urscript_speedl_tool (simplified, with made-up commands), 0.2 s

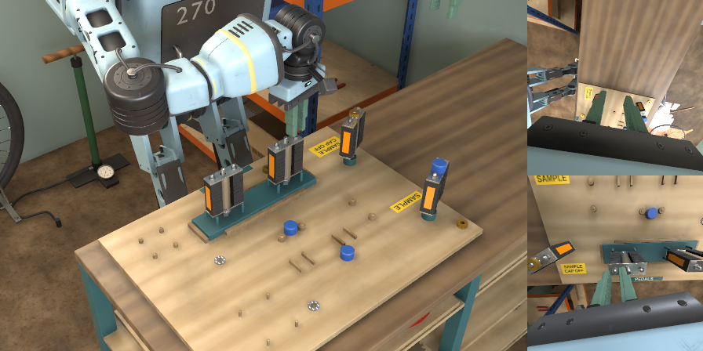R 60 762 1071, 0 100 0, -65 0 -76, 15. L 347 585 1219, 0 100 0, 62 0 -78, 32. Base. Camera 1762, 0 64 77, 100 0 0

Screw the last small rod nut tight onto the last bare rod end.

right: speedl(in_tool([0.000, 0.000, 0.000, 0.00, 0.01, -2.12]), a=5)
right: rq_move(220)
left: speedl(in_tool([0.000, 0.000, 0.000, 0.00, 0.00, 0.00]), a=5)
left: rq_move(181)
set_base([0.000, 0.000, 0.00])
